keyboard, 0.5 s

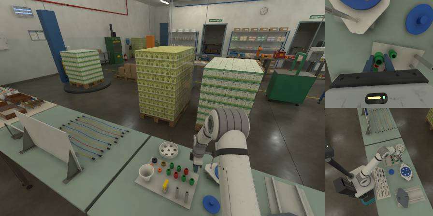R 209 743 578, 0 100 0, -19 0 -98, 28. Base. Camera 838, 0 48 88, 100 0 0

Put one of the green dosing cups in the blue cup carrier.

> d52 r102 w9 x28
